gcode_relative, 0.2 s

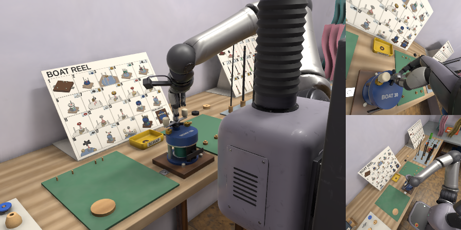R 408 -128 136, 0 0 -100, 78 -63 0, 5, tips 13 27 104, 13 51 105, 6 38 52, -8 36 47. Base. Camera -158 409 429, 69 -64 -35, -69 -72 -5

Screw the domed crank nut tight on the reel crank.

G91 G1 X0.0 Y0.0 Z0.0 A0.0 B0.0 C0.0 S9.1
M100 (thumb) -1.2 -7.8 1.2
M100 (index) -0.4 6.5 1.2
